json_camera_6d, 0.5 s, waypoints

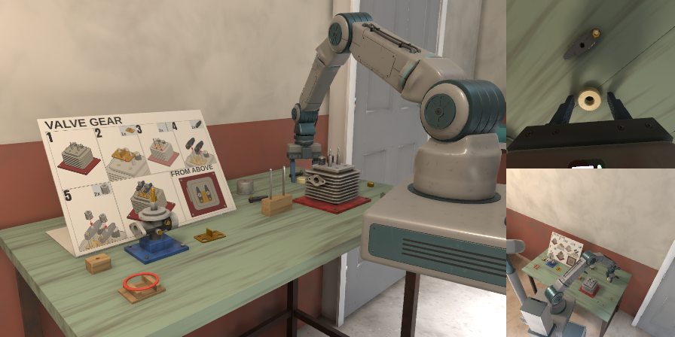R 174 35 1346, 1 98 20, 99 -3 10, 62. Base. Camera 336, 0 -98 -21
{"arm": {"position": [0.174, 0.035, 1.346], "rotation": [-0.108, -0.199, 0.974, 0.994, -0.031, 0.104], "gripper": 0.062}, "base": [0.000, 0.000, 0.000]}

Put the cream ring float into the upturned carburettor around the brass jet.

{"arm": {"position": [0.173, 0.029, 1.343], "rotation": [-0.108, -0.199, 0.974, 0.994, -0.031, 0.104], "gripper": 0.035}, "base": [0.000, 0.000, 0.000]}
